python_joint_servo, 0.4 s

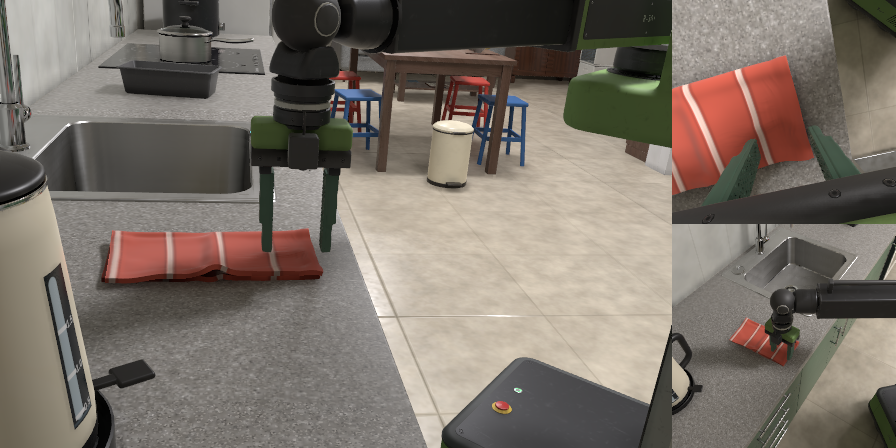R joints -79 350 0 -90 -56, 209 855 949, 0 0 -100, -71 -71 0, 58. Torso joints 705. Camera -272 1434 1261, 55 -75 -36, -79 -61 6
arm.servo_j([-1.386, 0.350, 0.002, -1.569, -0.972])
arm.gripper.move(0.058)
torso.move(0.705)

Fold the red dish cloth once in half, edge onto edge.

torso.move(0.745)
